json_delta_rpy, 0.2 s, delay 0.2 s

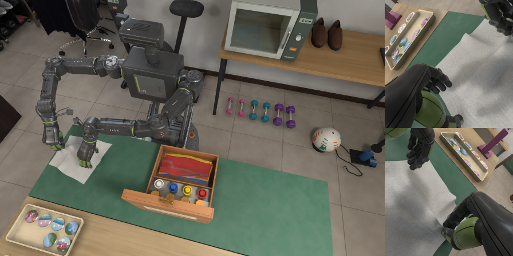R 471 -369 805, 2 0 -100, 96 30 2, 0, tips 14 41 123, 17 54 125, 4 54 125, -13 47 122, -28 49 110. L 490 -201 798, -12 4 -99, -92 36 13, 55, tips 15 -12 124, 21 -82 125, 4 -82 125, -12 -83 122, -28 -85 109. Base. Camera 861 398 1864, -53 -12 -84, -24 97 1

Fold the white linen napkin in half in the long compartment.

{"right": {"position": {"x": 1.6, "y": 0.2, "z": 5.3}}, "left": {"position": {"x": 0.5, "y": 0.5, "z": -0.1}, "rotation": {"roll": -0.9, "pitch": -2.3, "yaw": 0.0}, "grip": 0.58}}
